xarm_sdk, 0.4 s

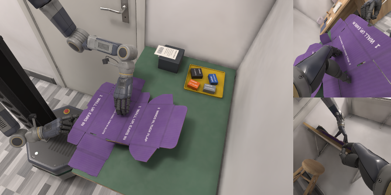R 324 -82 748, 67 48 -57, 46 33 82, 0, tips 33 78 95, 29 110 121, 6 40 64, -10 37 59, -22 38 54. L 512 69 835, 14 -1 -99, -5 100 -2, 95, tips 14 9 124, 21 -102 125, 4 -100 125, -12 -102 122, -28 -100 105. Base. Camera 778 -391 1605, -19 56 -81, 94 35 2
right.set_servo_cartesian([324.1, -81.8, 748.3, 124.9, 0.0, 125.7])
right.set_gripper_position(0)
right.move_thumb(32.7, 77.9, 94.6)
right.move_index(28.6, 110.1, 120.9)
right.move_middle(5.7, 40.1, 64.1)
right.move_ring(-10.0, 37.2, 59.1)
right.move_little(-22.3, 37.9, 54.3)
left.set_servo_cartesian([511.9, 69.0, 834.7, -178.9, 8.0, -177.3])
left.set_gripper_position(837)
left.move_thumb(13.9, 8.5, 124.1)
left.move_index(20.5, -101.5, 125.5)
left.move_middle(4.5, -100.4, 124.7)
left.move_ring(-12.5, -101.6, 121.6)
left.move_little(-27.9, -100.2, 104.6)
base.move(0.0, 0.0, 0.0)

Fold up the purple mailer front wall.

right.set_servo_cartesian([344.5, -74.6, 781.4, 127.6, -0.2, 128.0])
right.move_thumb(32.7, 78.1, 94.5)
right.move_middle(5.7, 40.0, 64.4)
right.move_ring(-10.0, 37.3, 59.6)
right.move_little(-22.2, 37.9, 54.2)
left.set_servo_cartesian([510.1, 70.6, 819.7, -179.6, 7.1, -177.5])
left.set_gripper_position(706)
left.move_thumb(14.9, 4.6, 125.0)
left.move_index(21.2, -101.2, 125.6)
left.move_middle(4.2, -100.4, 125.7)
left.move_ring(-12.5, -101.4, 121.6)
left.move_little(-28.1, -100.4, 104.7)
base.move(-0.1, 0.0, 0.0)
